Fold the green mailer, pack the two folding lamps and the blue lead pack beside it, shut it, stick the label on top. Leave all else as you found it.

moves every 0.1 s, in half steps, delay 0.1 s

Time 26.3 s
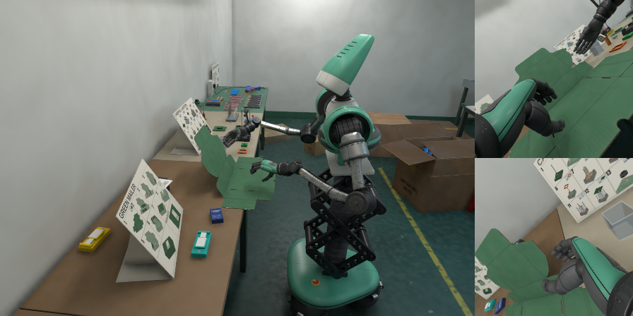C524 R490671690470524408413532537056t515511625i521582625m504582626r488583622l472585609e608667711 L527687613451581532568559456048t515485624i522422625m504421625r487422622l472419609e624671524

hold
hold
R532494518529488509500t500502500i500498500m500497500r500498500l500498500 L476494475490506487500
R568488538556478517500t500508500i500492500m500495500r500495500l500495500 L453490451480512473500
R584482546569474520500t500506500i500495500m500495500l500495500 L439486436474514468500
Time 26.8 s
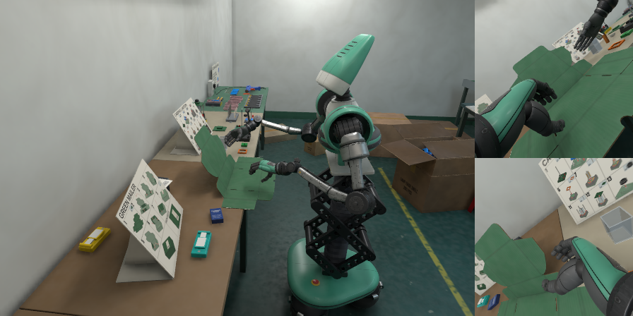C524 R496670694475540412409520535051t515514625i521580625m504580626r488581622l472582609e613665716 L523686609459587528571550450048t515485624i522422625m504421625r488422622l472419609e613668518

R583486538570474516500t500504500i500495500m500494500r500495500l500495500 L440486438473514467500
R581492505565486497500t500504500i500496500m500494500r500495500l500495500 L440484438474514466500e393436461
R576502467560504474500i500496500r500495500 L440486440477514465500
R571510436557520462500t500502500i500498500m500499500 L445488447486510470500
R561512426555522462500t500509498i500495499m500497499 L450490454497502472500
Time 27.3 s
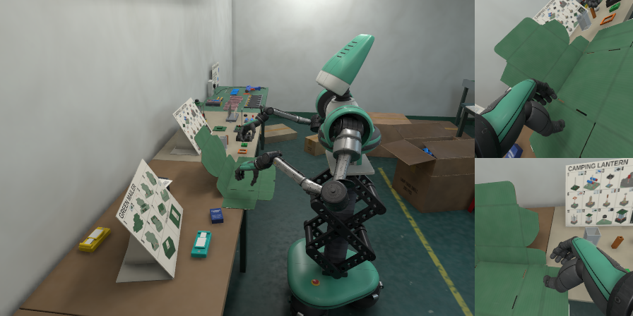C524 R517671693488583446408511537038t515520625i521573625m504572626r488573622l472575609e625654729 L508684593488599511574516434048t515485624i522422625m504421625r488422622l472419609e587653509

R531514425546494479500t500501500i500499500m500500499 L457494464515494476500
R500516425535456492500 L462498474529486480500
R486520423528432500500 L464500481537480484500
R483522424527428502500i500501500 L466502482538478485500
R482522421526426503500m500500501 L467502480537478484500
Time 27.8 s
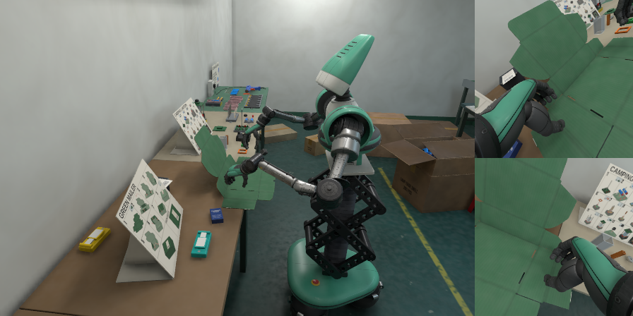C524 R519677674507597476401509507036t515521625i521572625m504572625r488573622l472575609e609653726 L499683586504594534583516447048t515485624i522422625m504421625r488421622l472419609e586653510

R482522418525426505500 L468502479537478484500
R484522419526428506500 L468504479537480484500
R484522419526428506500 L467504480537480484500
R484524422526428503500 L467502480537480484500
R484524425526430503500 L467504480537480484500
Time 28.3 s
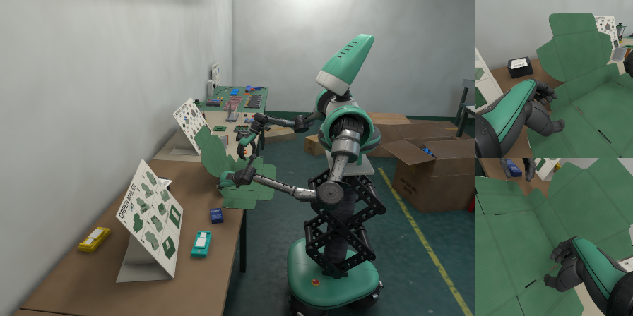C524 R514683655511599506416513447036t515521625i521572625m504572626r488573622l472575609e592654716 L490683582508576564594515469048t515485624i522422625m504421625r488421622l472419609e587658514

R488528433520438504500 L468504479537480484500
R492534444516450503500 L470504480537478484500
R495546465509472502500 L468504482534478484500
R497552482503490503500 L470504483535480482500
R498558493 L468502482537480484500
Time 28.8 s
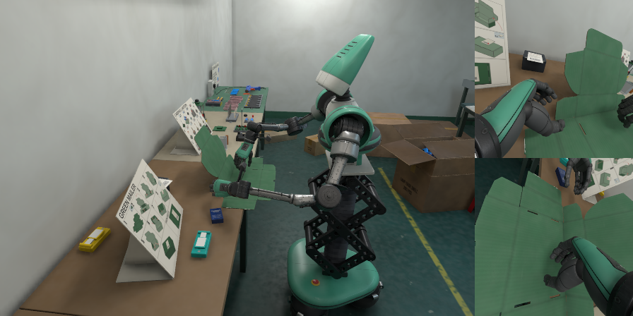C524 R512694643505598522440520422036t515521625i521572625m504572626r488573622l472575609e584655707 L482684578504551586599507491048t515485624i522422625m504421625r488421622l472419609e586664520

R499554494 L472504484534480484500
R501536496 L482504490520488491500
L494502498508496496500
R505516504i500505502m500501500
Ri501506502 L499500502
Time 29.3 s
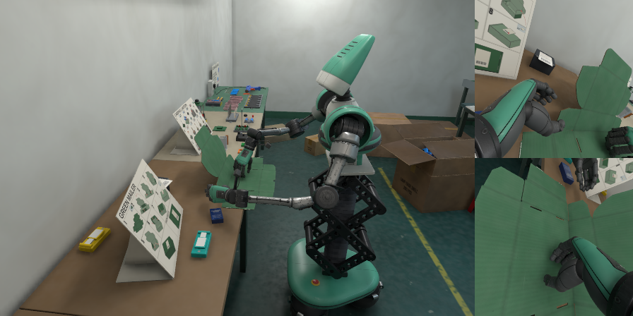C524 R511699642503598520440518422033t515521625i520567624m504572625r488573622l472575609e585657706 L478684576500536593600500500048t515485624i522422625m504421625r488421622l472419609e586666524

Ri501508502
Ri501509502
Ri501510502m500501500 L479508503t500503500i499497500m500497500r500497500l500497500
Ri501511502 L444524514500504500500
L424534526500508500500r500497500
Ri502511503 L425532537
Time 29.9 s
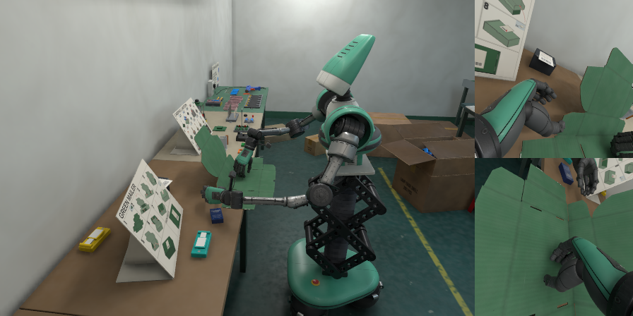C524 R511699642503598520440518422035t515521625i520568624m504573625r488573622l472575609e585657706 L469688579503535594600500497053t515487624i521419625m504419625r487419622l472417609e575664532

Ri502512503 L448522550499504502500
Ri502514503 L476510566
Ri502515502 L507504560
Ri502516502 L533502538498504499500
L553502515498508499500
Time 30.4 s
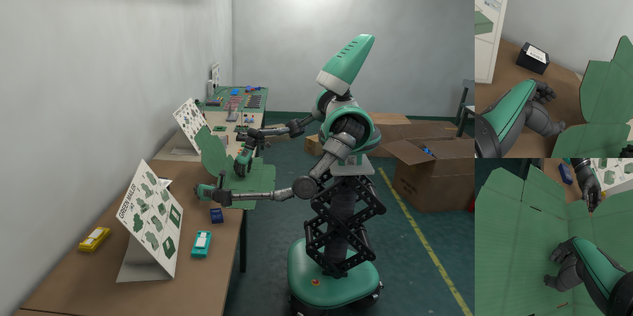C524 R511699642503598520440517422035t515521625i521569625m504573625r488573622l472575609e585657706 L466691593506536593600500494053t515487624i521419625m504419625r487418622l472416609e570664539

Ri501517501 L561502504500510500500
L562502507500510500500
Ri501518501 L556500517501510498500e539512475
Ri502518502 L546502533501508498500t500502500
Ri502519502 L531502547
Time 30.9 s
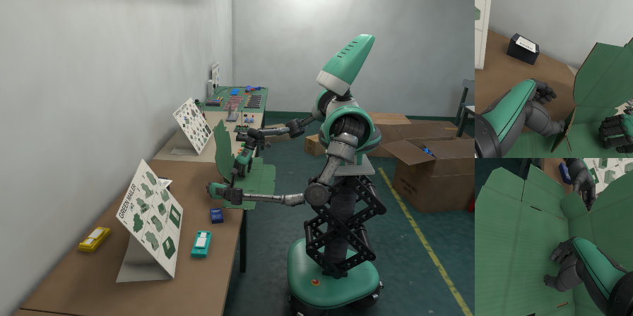C524 R511699642503598520440518422035t515521625i521569625m504573625r488573622l472575609e585657706 L481691596513536592599500486053t515486624i521419625m504419625r487418622l472416609e581669533

L520502558
Ri502520502 L510500560
L506502549
Ri502520502 L501502524
Ri502521501 L498502506500500500500
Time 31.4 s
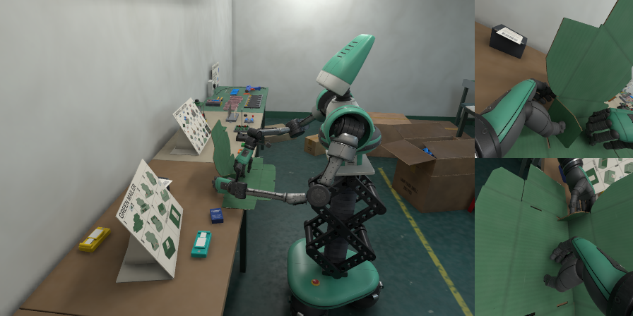C524 R511699642503598520440518422036t515521625i521570625m504573625r488573622l472575609e585657706 L485691608514536592599500485055t515488624i521419625m504419625r487418622l472416609e582671536

hold
Ri502521501
Ri502522501
hold
Ri501523501 L496504499
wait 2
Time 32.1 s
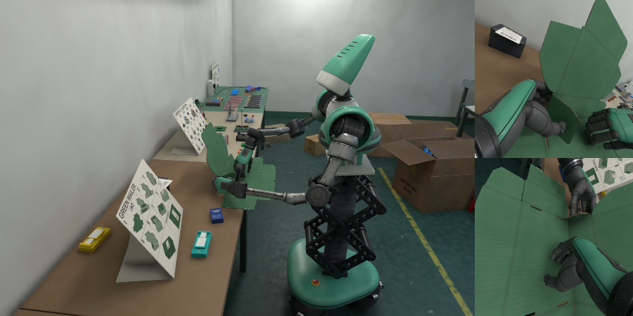C524 R511699642503598520440518422036t515521625i521570625m504573625r488573622l472575609e585657706 L485691608514536592599500485055t515489624i521419625m504419625r487418622l472416609e582671536

Ri502524501 L496502499
hold
L497502500t500497500i500503500m500502500r500503500l500502500
Ri502525501 L499502504t500491500i500508500m500508500r500508500l500508500
L501502508t500488500i500512500m500512500r500512500l500511500
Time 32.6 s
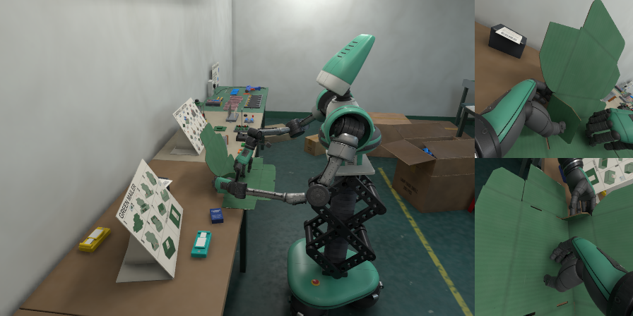C524 R511699642503598520440518422036t515521625i521571625m504573625r488573622l472575609e585657706 L485691608514536592599500485052t515487624i521420625m504420625r487420622l472418609e582671536

L501502511t500488500i500499500m500512500r500512500l500511500
Ri502526500 L503500513t500489500m500512500r500513500l500511500
L503500513t500501500i500501500m500505500r500505500l500506500
L503502513t501499499i500507500m500500499r500499500l501500500
L504502514t501496498i500509499l500498500
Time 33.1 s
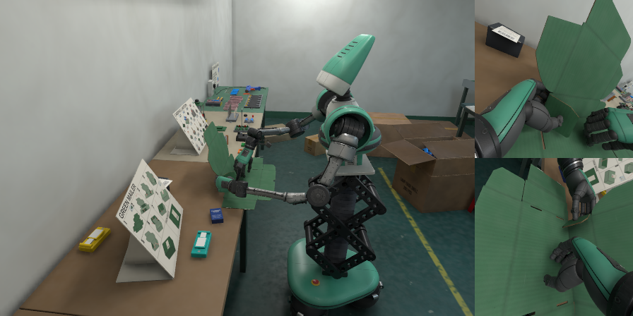C524 R511699642503598520440518422036t515521625i521571625m504573625r488573622l472575609e585657706 L486691611514536592599500485033t514477625i520424625m504433626r487436622l472433609e583671537

Ri502527500 L503502513t501493498
L504502511t501491498i500507499m501503499r500502500l500502500
L502502510t501492499i500507500
L502502507t501493499i500508499m500504500r500503500
Ri502528500 Lt501494499i500508499m500504500r500503500l500502500
